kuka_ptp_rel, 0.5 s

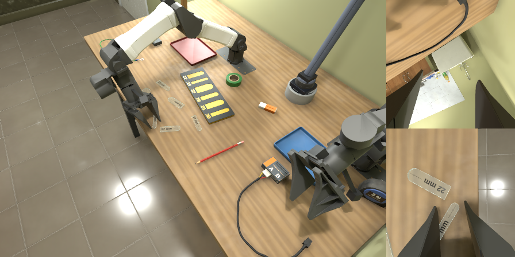R joints 2 57 52 78 63 81, 516 -170 21, -13 45 -88, 98 18 -5, 38. L joints 10 -38 161 -7 98 -41, 359 301 95, 90 -1 -43, 31 71 63, 75. Camera 667 329 651, -31 -51 -80, -84 54 -2

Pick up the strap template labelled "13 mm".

R: PTP_REL {A1 -0.19, A2 -5.91, A3 12.48, A4 -6.93, A5 -0.10, A6 -1.19}
